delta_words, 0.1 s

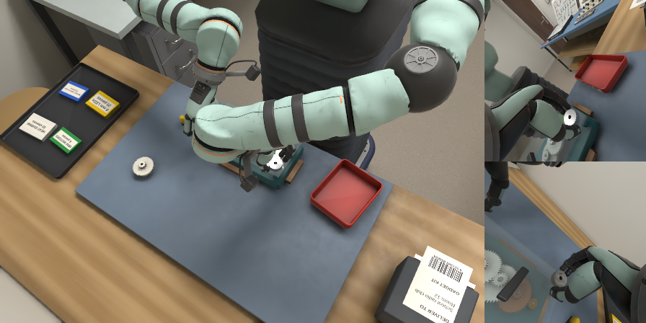R -137 640 455, 2 100 0, -66 1 -75, 31, tips 13 17 104, 18 61 106, 3 61 106. L 4 639 362, -1 100 0, -83 0 -56, 31, tips 13 -17 104, 18 -61 105, 4 -61 105. Base. Camera 1558, -8 86 50, 100 10 0

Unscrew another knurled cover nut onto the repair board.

R right 1 up 1 near 1 cw 12 tipleft 1 close 1t500501500i500499500m500499500 L near 1 cw 12 close 1t499500500i500500500m500500500 B500500500
